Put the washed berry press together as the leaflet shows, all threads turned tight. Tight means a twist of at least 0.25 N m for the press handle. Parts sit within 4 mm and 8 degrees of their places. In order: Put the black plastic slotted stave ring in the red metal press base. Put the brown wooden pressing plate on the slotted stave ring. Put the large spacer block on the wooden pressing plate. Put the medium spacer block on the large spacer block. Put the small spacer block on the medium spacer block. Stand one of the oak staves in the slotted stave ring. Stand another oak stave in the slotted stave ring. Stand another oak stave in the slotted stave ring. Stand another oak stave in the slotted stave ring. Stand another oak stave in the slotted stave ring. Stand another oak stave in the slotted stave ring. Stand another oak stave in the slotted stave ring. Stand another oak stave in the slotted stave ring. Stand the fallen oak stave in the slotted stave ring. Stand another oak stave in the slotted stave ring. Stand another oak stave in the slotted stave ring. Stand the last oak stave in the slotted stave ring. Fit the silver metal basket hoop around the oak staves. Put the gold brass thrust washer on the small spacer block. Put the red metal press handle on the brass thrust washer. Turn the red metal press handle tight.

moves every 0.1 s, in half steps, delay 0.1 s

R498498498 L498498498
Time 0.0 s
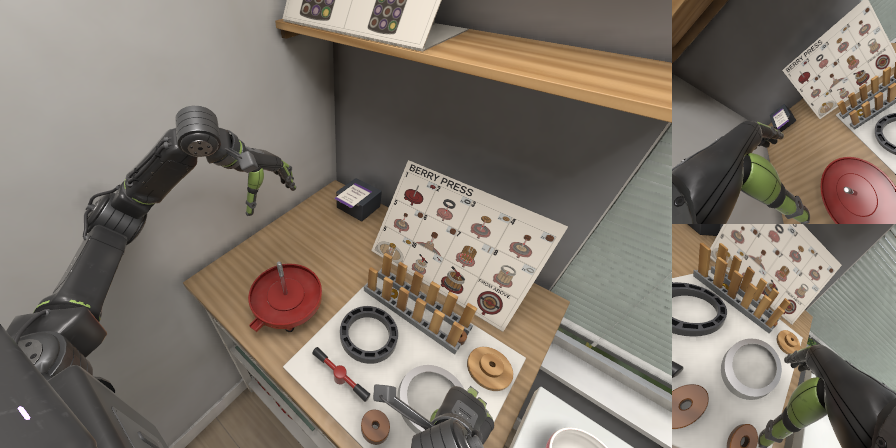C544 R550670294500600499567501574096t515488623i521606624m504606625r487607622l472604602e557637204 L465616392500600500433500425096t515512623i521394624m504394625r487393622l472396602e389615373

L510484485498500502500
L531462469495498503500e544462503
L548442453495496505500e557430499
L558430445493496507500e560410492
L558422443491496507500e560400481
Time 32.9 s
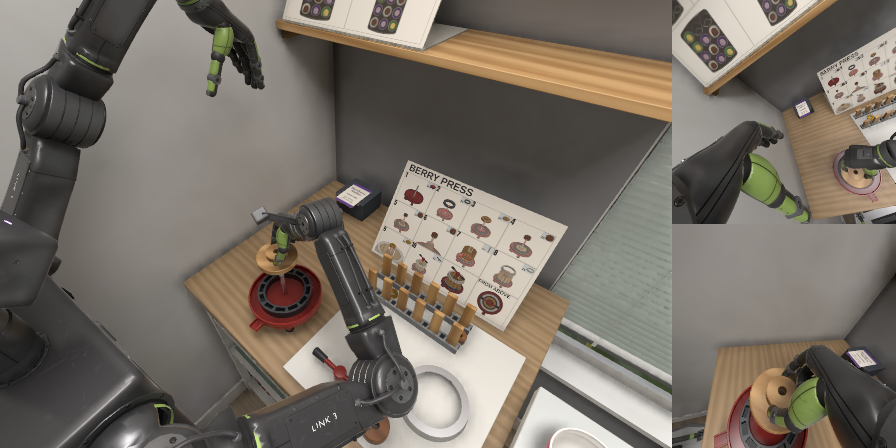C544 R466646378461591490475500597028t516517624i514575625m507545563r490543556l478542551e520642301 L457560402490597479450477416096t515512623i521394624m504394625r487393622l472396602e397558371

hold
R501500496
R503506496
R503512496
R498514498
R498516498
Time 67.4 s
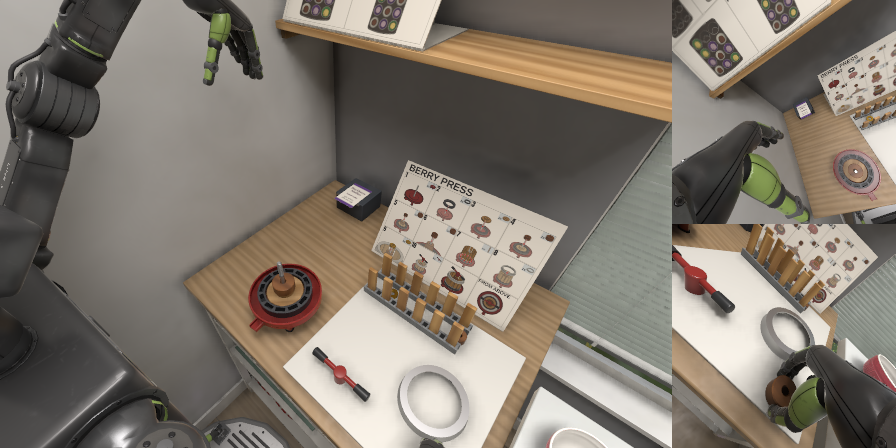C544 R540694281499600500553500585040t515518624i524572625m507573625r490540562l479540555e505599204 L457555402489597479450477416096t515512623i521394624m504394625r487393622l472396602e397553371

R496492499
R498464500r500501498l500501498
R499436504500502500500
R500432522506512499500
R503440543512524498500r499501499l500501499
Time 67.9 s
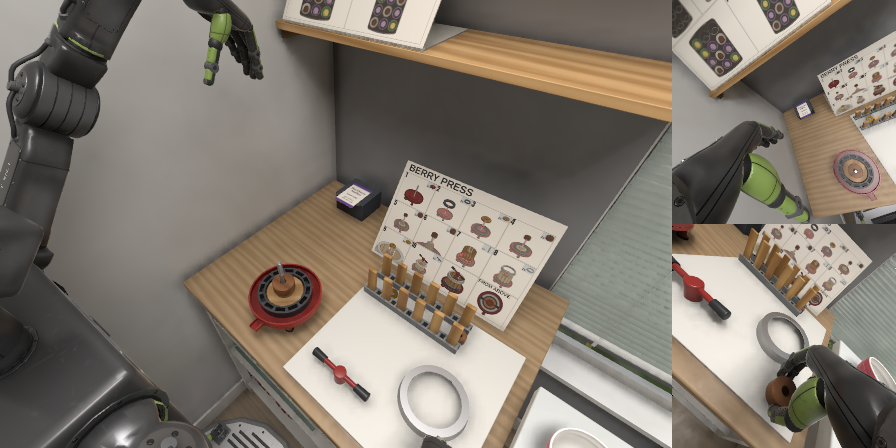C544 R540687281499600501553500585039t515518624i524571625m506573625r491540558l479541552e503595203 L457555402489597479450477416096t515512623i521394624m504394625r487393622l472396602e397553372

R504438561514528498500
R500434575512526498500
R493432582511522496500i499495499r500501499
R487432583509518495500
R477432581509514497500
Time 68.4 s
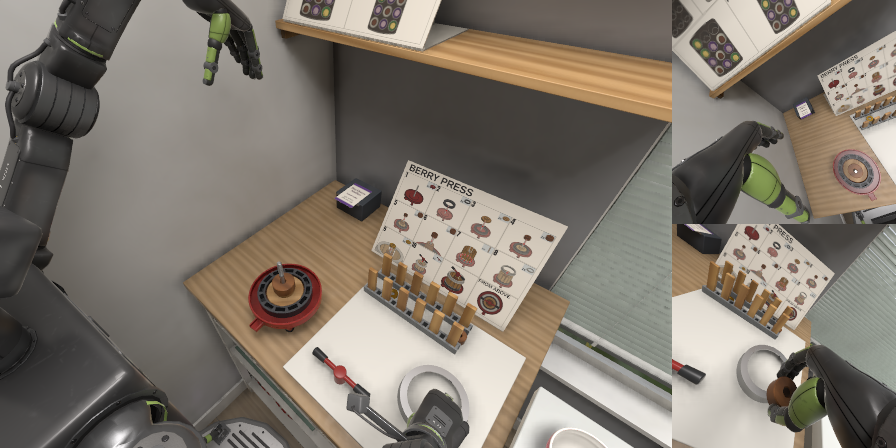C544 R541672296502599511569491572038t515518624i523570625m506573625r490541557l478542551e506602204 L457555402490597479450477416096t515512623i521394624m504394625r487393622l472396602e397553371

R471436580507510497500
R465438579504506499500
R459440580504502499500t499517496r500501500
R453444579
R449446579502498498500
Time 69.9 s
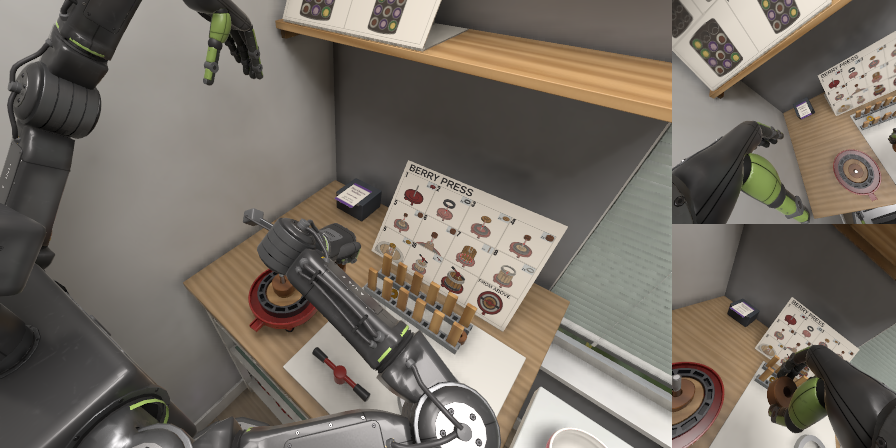C544 R498633360502599514561488578038t514518624i523570625m505574625r490543556l478542551e533609280 L457555402489597479450477416096t515512623i521394624m504394625r487393622l472396602e398553371

R408498554492470499500
R409510550490470498500
R418522543492470501500
R429532535492468501500
R447542524492472499500
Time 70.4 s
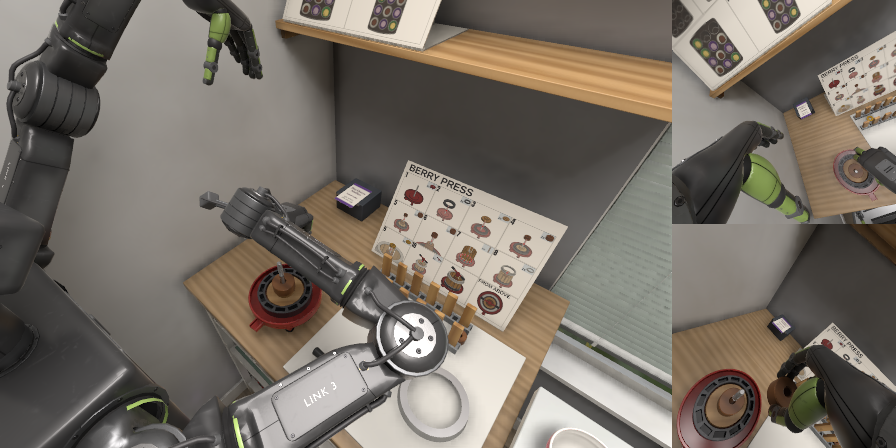C544 R476634373499600507541494591038t514518624i523570625m505574625r490543556l478542551e524607303 L457555402490597479450477416096t515512623i521394624m504394625r487393622l472396602e397553371

R463548514494478497500
R479548507496486499500
R490540500500492500500
R496524497500496500500e503510496
hold
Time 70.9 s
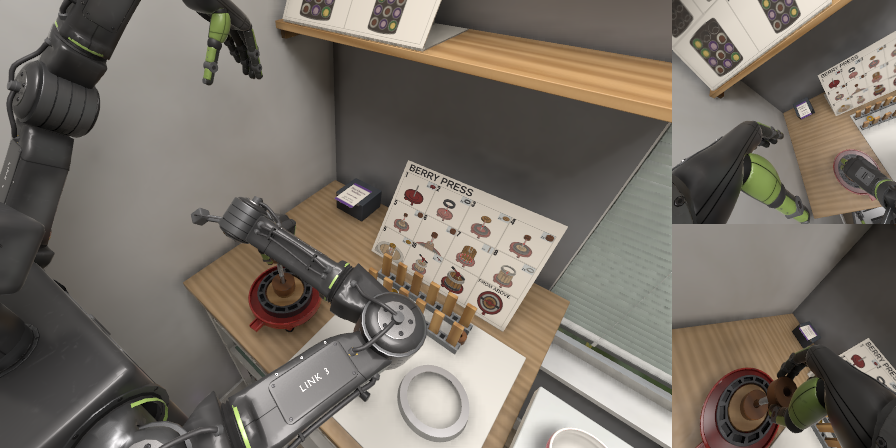C544 R465647378500600500521500598038t514518624i523570625m505574625r490543556l478542551e521614308 L457555403490597479450477416096t515512623i521394624m504394625r487393622l472396602e397553371

hold
hold
hold
hold
R500498498
hold
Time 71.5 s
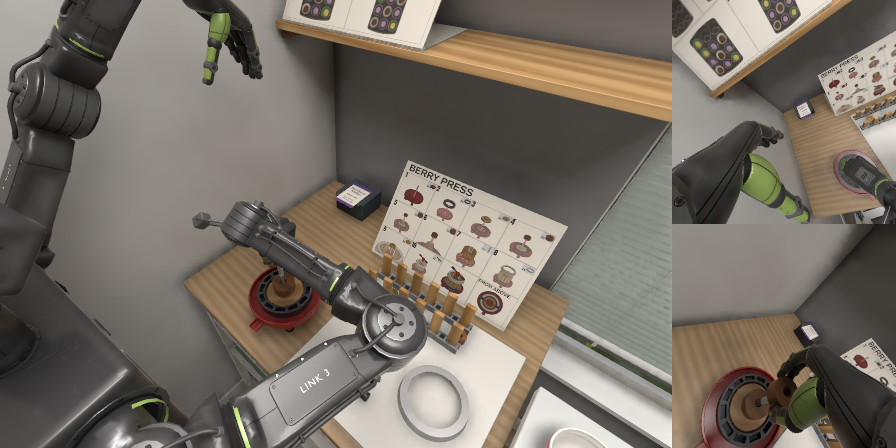C544 R466648378500600500520500598038t514518624i523570625m505574625r490543556l478542551e521614308 L457555403490597479450477416096t515512623i521394624m504394625r487393622l472396602e398553370

hold
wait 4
R496502497502500498500
R495508495503500496500
R497512495
R498516498
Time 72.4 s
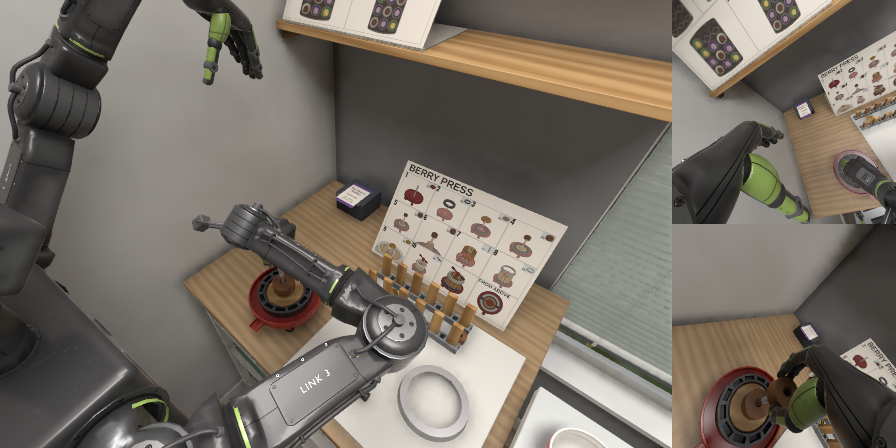C544 R465649378501600501520499598038t514518624i523570625m505574625r490543556l478542551e521614308 L457555402490597479450477416096t515512623i521394624m504394625r487393622l472396602e398553370

R498518500
R498520500
R498524498
R498534498
R498542498
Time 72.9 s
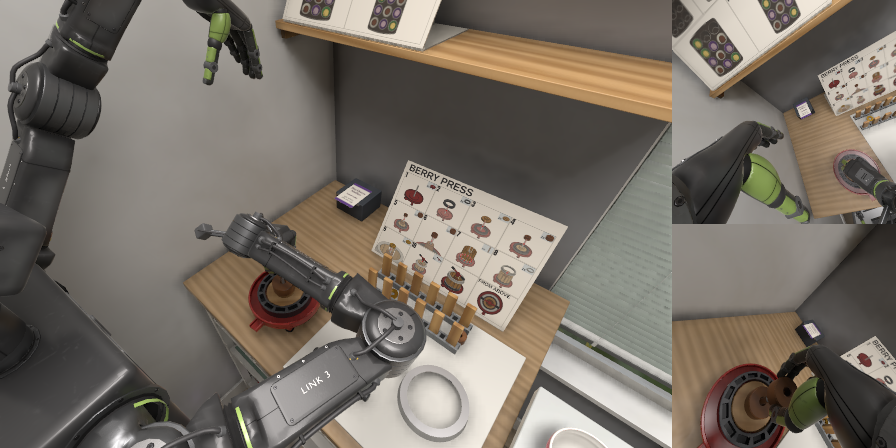C544 R465655378501600501520499598038t514519624i523570625m505574625r490543556l478542551e521618308 L457555403490597479450477416096t515512623i521394624m504394625r487393622l472396602e398553370

R500546498
R500544498
R498538500502500500500
R498530500e499514496
R498522498e498508498
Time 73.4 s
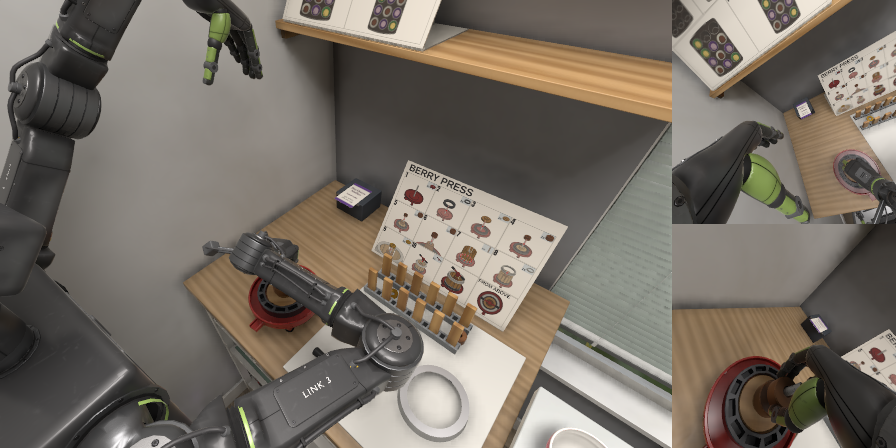C544 R466666378501600501520499598038t514519624i523570625m505574625r490543556l478542551e521625306 L457555402490597479450477416096t515512623i521394624m504394625r487393622l472396602e398553370

R498512498
R498504498
hold
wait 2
R498498498t501513498i500496499m501492498
Rt500504500i500499500m500497500
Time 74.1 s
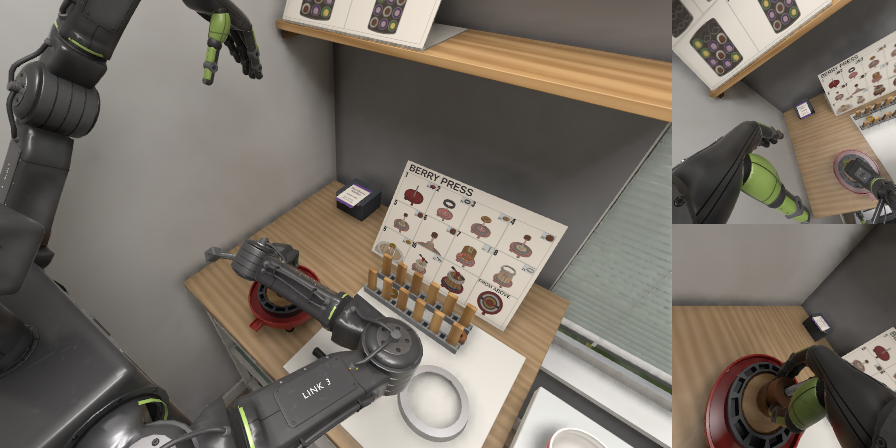C544 R466670378501600502520498598039t514518624i523570625m506574625r490543556l478542551e521626306 L457555402490597479450477416096t515512623i521394624m504394625r487393622l472396602e397553371

Rt500499500i500501500m500501500
Rt500497500i500503500m499503500
Rt500495500i500505500m500505500
Rt500490500i500513500m500511500r500499502l500499501
Rt501493500m501508500r500498506l500498505
Rt501497500r500498506l500499504
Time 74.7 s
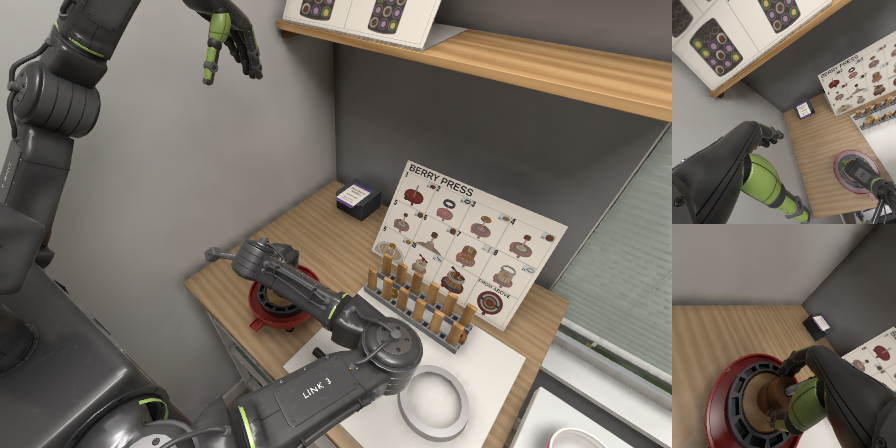C544 R465670378501600502520498598052t514512624i524577625m505581625r490542557l478541551e521626306 L457555402490597479450477416096t515512623i521394624m504394625r487393622l472396602e397553371

R500498500r500500502l500499502
Rr500500502l500500502
R498494500r500500502
R498476498r500500503
R498456498l501500502
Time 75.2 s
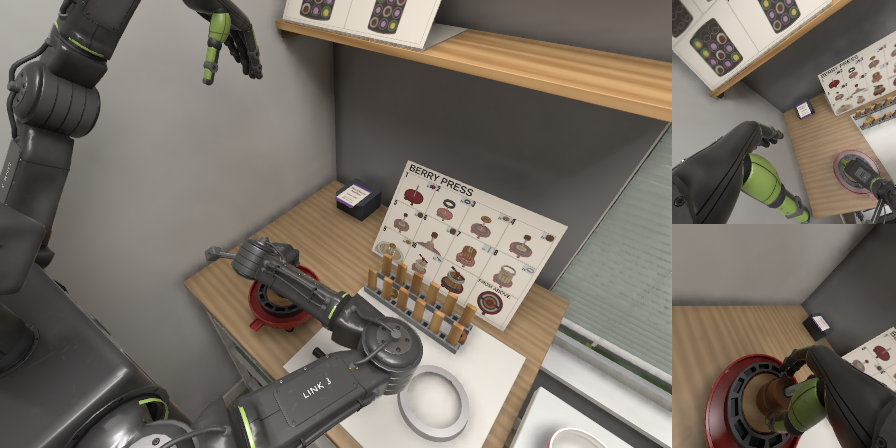C544 R466669378501600502521498598061t515509624i524584625m506585625r490541563l478540557e521626306 L457555402490597479450477416096t515512623i521394624m504394625r487393622l472396602e397553371

R498440498r500500502
R498432498
R498430498l500500501
R498438498l500499501e496460510
R498462500
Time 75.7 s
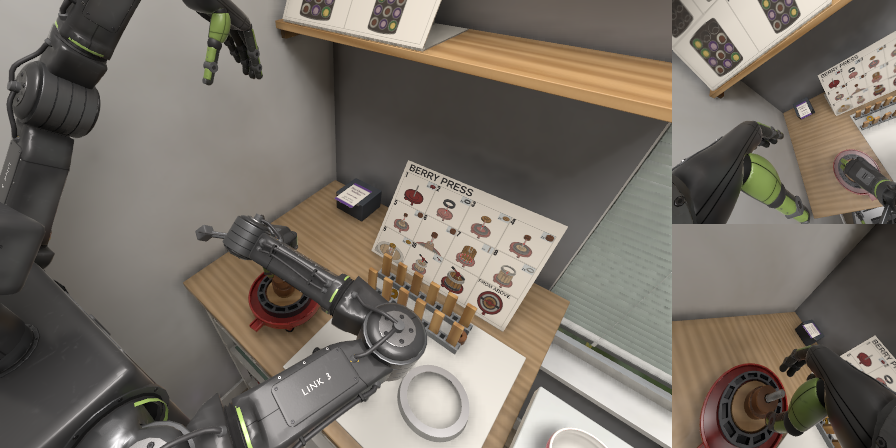C544 R466655378501600502521498598061t515509624i524584625m506585625r490541566l479540559e521618307 L457555402490597479450477416096t515512623i521394624m504394625r487393622l472396602e397553371

R498484500
hold
hold
hold
Rt500498500i499504501m500495498
Rt500491501i497511501m499478490
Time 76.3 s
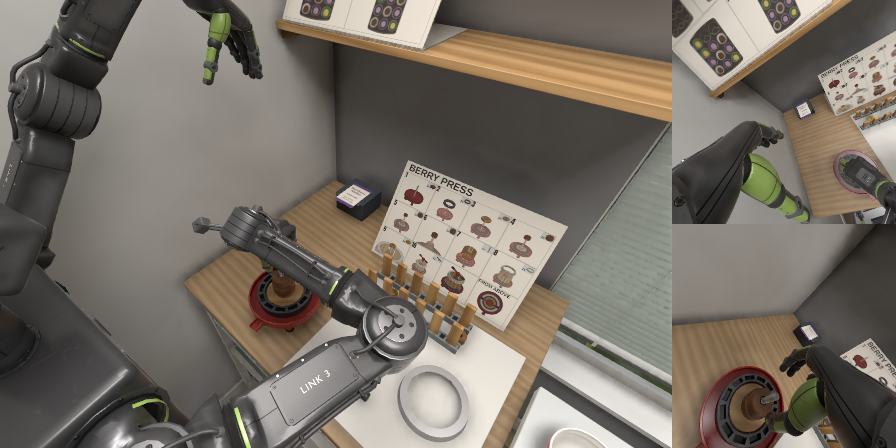C544 R466650378501600502520498598061t515509624i524585625m506585625r490541566l479539559e521615308 L457555403490597479450477416096t515512623i521394624m504394625r487393622l472396602e398553370

Rt500484500i494513500m499466472
Rt500483499i494515498m500468458
Rt500488498i495510498m502482467
hold
Rm500498493
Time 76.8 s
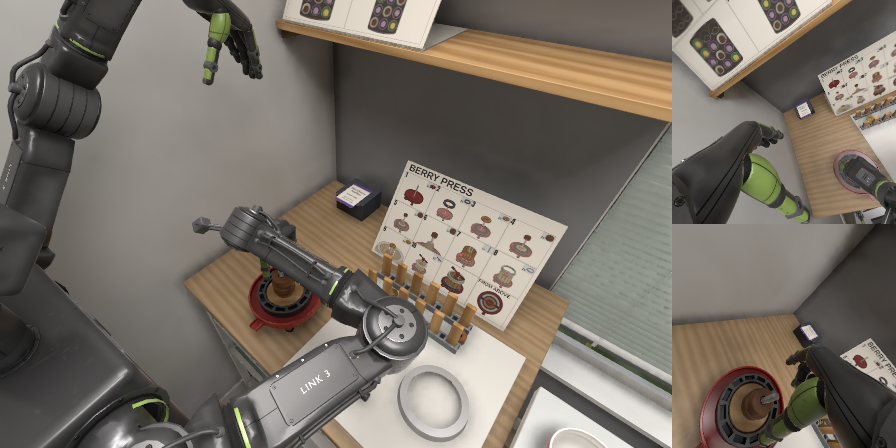C544 R466650378501600502520498598070t515489623i516604624m506545583r490541566l479539559e521615308 L457555402490597479450477416096t515512623i521394624m504394625r487393622l472396602e398553370

Rm500500495
Rm500500496
Re495530503
Rm500500499e487564508
Re480576511
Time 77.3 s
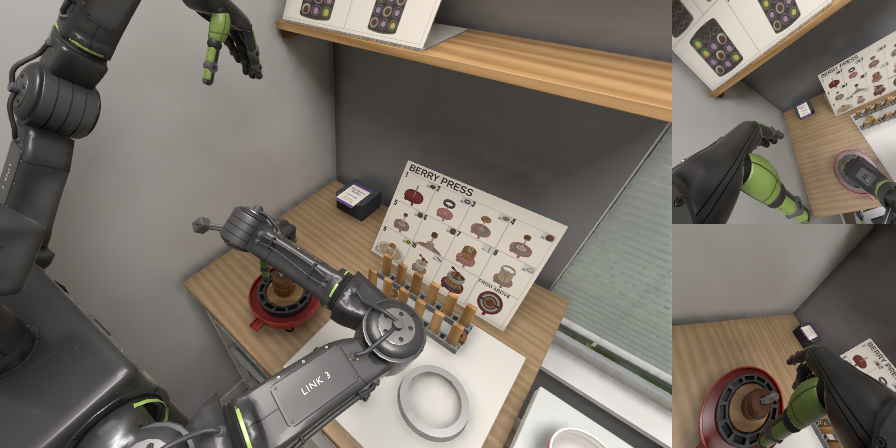C544 R466650378501600502520498598072t515487623i515605624m506543575r490541566l479539559e521617308 L457555402490597479450477416096t515512623i521394624m504394625r487393622l472396602e398553371

Re476574510
Re470572511
R498496498e466572511
Re460568512
Re468550509
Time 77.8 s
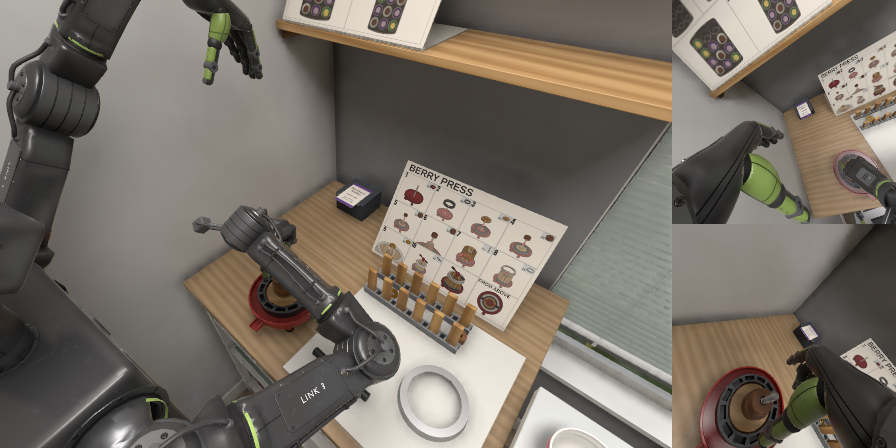C544 R466650378501600502520498598072t515487623i515605624m506543574r490541566l479539559e514637311 L457555402490597479450477416096t515512623i521394624m504394625r487393622l472396602e397553371

hold
hold
R500498498
hold
R500498498
R520496487502508502500e522494479
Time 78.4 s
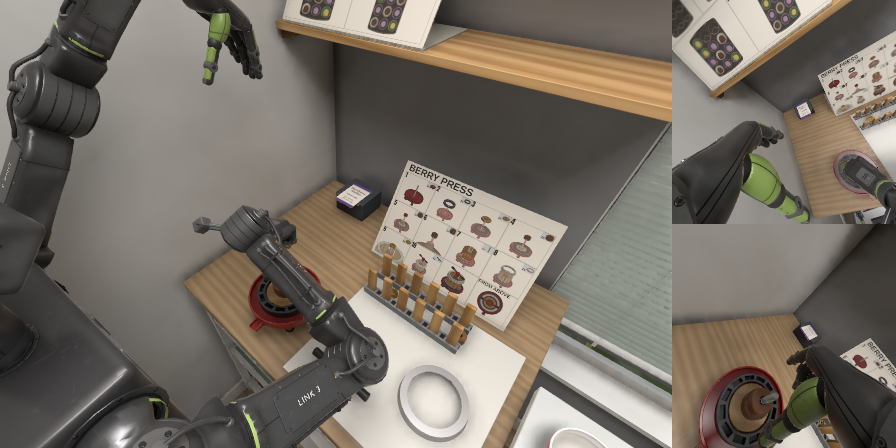C544 R466650378501600502520498598072t515487623i515605624m506543574r490541566l479539559e510643312 L457555402490597479450477416096t515512623i521394624m504394625r487393622l472396602e397553371

R549494472505516509500e545490450
R578494458506520513500e553498425
R595498453504520515500
R601502452504518515500
R603504454504518513500
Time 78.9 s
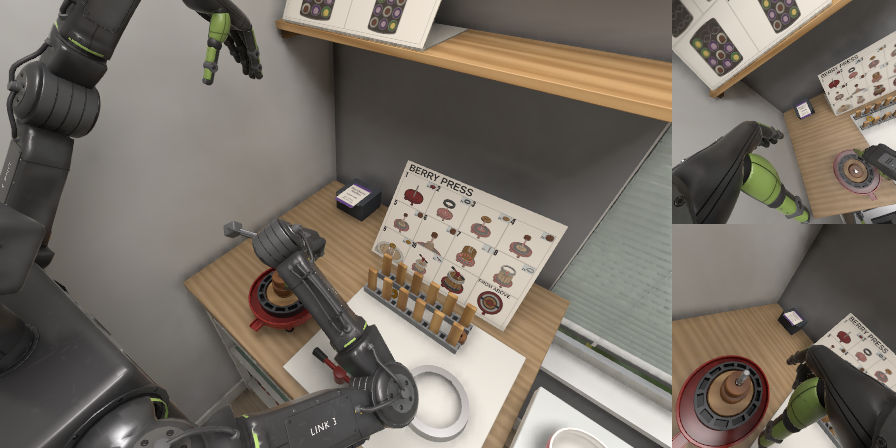C544 R483649369492600506535498594072t515487623i515605624m506543574r490541566l479539559e520643298 L457555402490597479450477416096t515512623i521394624m504394625r487393622l472396602e397553371

R604506456502520512500
R604508458502520514500
R604510460503518517500
R603512462503518517500
R605516462504520515500e500502427
